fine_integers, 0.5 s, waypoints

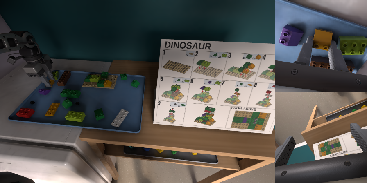R 267 -302 233, 0 0 -100, 0 100 0, 110. L 457 559 23, 0 0 -100, 97 23 0, 30. Base. Head 15 46. Camera 118 21 433, 67 18 -72, 26 -97 0
26727,-30249,23261,21,31411,2,11000,45740,55881,2261,-19515,-24576,-53,3034,0,0,0,2598,8008

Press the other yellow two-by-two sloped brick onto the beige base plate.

26727,-30249,23260,23,31411,3,11000,46415,54433,5899,-21597,-22779,-60,134,8,2,-1,2593,8006
